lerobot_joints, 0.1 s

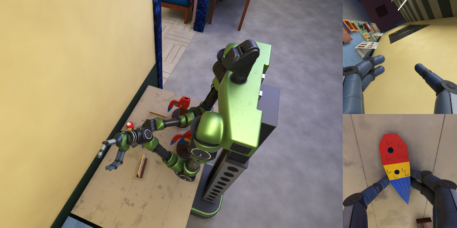R joints -35 7 87 -21 -60 -145, 504 30 17, 0 0 -100, -100 -8 0, 39, tips 0 -29 145, 12 28 146, -12 28 147. L joints 0 0 138 77 40 20, 443 425 563, 15 98 14, 47 -19 86, 57, tips 0 37 145, 12 -37 146, -12 -37 146. Torso joints 718. Base. Camera 92 640 1366, 18 -55 -82, -94 -35 2
{"right_j1.pos": -34.6, "right_j2.pos": 7.2, "right_j3.pos": 87.1, "right_j4.pos": -21.5, "right_j5.pos": -60.1, "right_j6.pos": -144.9, "right_grip.pos": 31, "right_thumb_x.pos": 0.0, "right_thumb_y.pos": -28.6, "right_thumb_z.pos": 145.2, "right_index_x.pos": 11.5, "right_index_y.pos": 28.2, "right_index_z.pos": 146.5, "right_middle_x.pos": -11.5, "right_middle_y.pos": 27.8, "right_middle_z.pos": 146.5, "left_j1.pos": -0.3, "left_j2.pos": -0.1, "left_j3.pos": 137.8, "left_j4.pos": 77.4, "left_j5.pos": 40.2, "left_j6.pos": 20.5, "left_grip.pos": 45, "left_thumb_x.pos": 0.0, "left_thumb_y.pos": 37.4, "left_thumb_z.pos": 145.2, "left_index_x.pos": 11.5, "left_index_y.pos": -36.5, "left_index_z.pos": 146.5, "left_middle_x.pos": -11.5, "left_middle_y.pos": -36.8, "left_middle_z.pos": 146.5, "t1.pos": 717.9, "forward.pos": 0.0, "left.pos": 0.0, "turn_left.pos": 0.0}

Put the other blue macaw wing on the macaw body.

{"right_j1.pos": -34.6, "right_j2.pos": 7.2, "right_j3.pos": 87.0, "right_j4.pos": -21.5, "right_j5.pos": -59.9, "right_j6.pos": -144.8, "right_grip.pos": 18, "right_thumb_x.pos": 0.0, "right_thumb_y.pos": -26.1, "right_thumb_z.pos": 145.4, "right_index_x.pos": 11.5, "right_index_y.pos": 25.1, "right_index_z.pos": 146.6, "right_middle_x.pos": -11.5, "right_middle_y.pos": 24.9, "right_middle_z.pos": 146.7, "left_j1.pos": -0.3, "left_j2.pos": -0.1, "left_j3.pos": 137.8, "left_j4.pos": 77.4, "left_j5.pos": 40.2, "left_j6.pos": 20.4, "left_grip.pos": 45, "left_thumb_x.pos": 0.0, "left_thumb_y.pos": 37.6, "left_thumb_z.pos": 145.3, "left_index_x.pos": 11.5, "left_index_y.pos": -36.4, "left_index_z.pos": 146.5, "left_middle_x.pos": -11.5, "left_middle_y.pos": -37.1, "left_middle_z.pos": 146.5, "t1.pos": 717.8, "forward.pos": 0.2, "left.pos": 0.1, "turn_left.pos": 0.0}
